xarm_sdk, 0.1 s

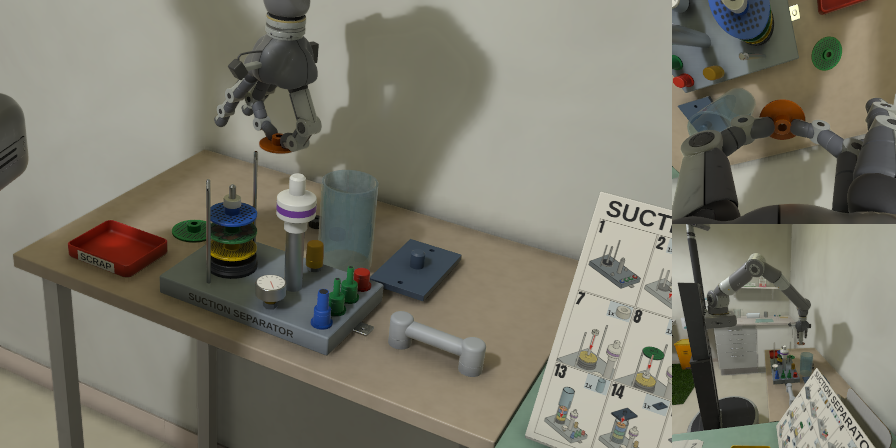R 598 -258 185, 1 3 -100, 56 83 4, 18, tips 0 -24 158, 30 111 168, 0 18 160, -30 117 164. Base. Camera -741 -644 782, 86 18 -47, 24 -97 6
arm.set_servo_cartesian([597.8, -258.3, 184.7, 178.0, -0.4, 146.1])
arm.set_gripper_position(101)
arm.move_thumb(0.0, -24.0, 157.7)
arm.move_index(30.3, 110.6, 167.9)
arm.move_middle(0.0, 17.5, 160.3)
arm.move_ring(-30.3, 117.0, 163.7)
base.move(0.0, 0.0, 0.0)

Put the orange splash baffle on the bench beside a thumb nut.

arm.set_servo_cartesian([609.8, -260.5, 150.6, 178.2, 0.0, 137.6])
arm.set_gripper_position(16)
arm.move_thumb(0.0, -22.1, 157.0)
arm.move_index(30.3, 110.2, 168.1)
arm.move_middle(0.0, 13.5, 158.3)
arm.move_ring(-30.3, 117.2, 163.8)
base.move(-0.1, 0.0, 0.0)
